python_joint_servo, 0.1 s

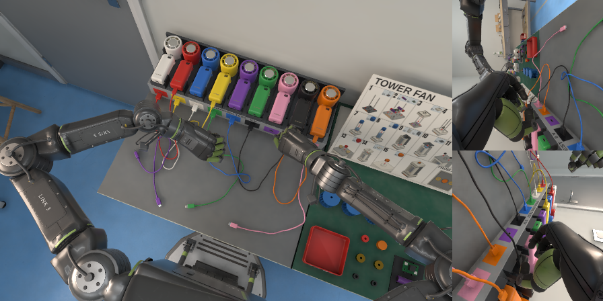R joints 107 43 -119 111 53 -21 -14, 551 -84 118, 75 0 -66, -4 100 -5, 16, tips 17 25 106, 17 68 108, 6 43 73, -10 40 64, -21 40 57. L joints 91 64 -90 116 -49 44 73, 436 113 163, 56 -45 -70, 58 81 -5, 8, tips 17 -31 106, 18 -63 107, 7 -44 74, -10 -41 66, -21 -39 59. Torso joints 342. Base. Camera 176 1 951, 30 10 -95, 35 -94 1
right.servo_j([1.868, 0.758, -2.069, 1.933, 0.920, -0.361, -0.238])
right.gripper.move(0.016)
right.move_thumb(0.017, 0.025, 0.106)
right.move_index(0.017, 0.068, 0.108)
right.move_middle(0.006, 0.043, 0.073)
right.move_ring(-0.010, 0.040, 0.064)
right.move_little(-0.021, 0.040, 0.057)
left.servo_j([1.590, 1.120, -1.576, 2.019, -0.853, 0.769, 1.274])
left.gripper.move(0.008)
left.move_thumb(0.017, -0.031, 0.106)
left.move_index(0.018, -0.063, 0.107)
left.move_middle(0.007, -0.044, 0.074)
left.move_ring(-0.010, -0.041, 0.066)
left.move_little(-0.021, -0.039, 0.059)
torso.move(0.342)
base.move(0.000, 0.000, 0.000)

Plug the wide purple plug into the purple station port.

right.servo_j([1.989, 0.778, -2.128, 1.993, 1.143, -0.401, -0.253])
right.gripper.move(0.015)
right.move_middle(0.006, 0.044, 0.074)
right.move_ring(-0.010, 0.040, 0.065)
right.move_little(-0.021, 0.039, 0.058)
left.servo_j([1.658, 1.225, -1.651, 2.096, -0.956, 0.759, 1.567])
left.move_thumb(0.017, -0.030, 0.106)
left.move_index(0.018, -0.064, 0.108)
left.move_little(-0.020, -0.039, 0.059)
